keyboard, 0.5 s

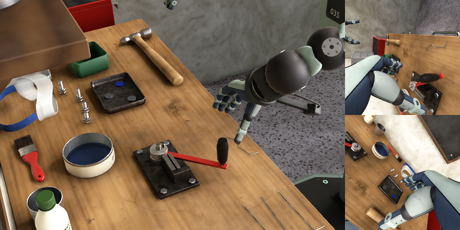R 11 495 1101, 0 100 0, -92 0 -40, 81, tips 13 -10 103, 18 89 104, 3 90 105, -11 90 102. L 80 600 762, -43 90 -7, 14 0 -99, 81, tips 13 10 103, 18 -89 104, 3 -90 105, -11 -90 102. Camera 1650, -4 60 80, 100 6 0

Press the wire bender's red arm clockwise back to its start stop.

L> d54 r47 w28
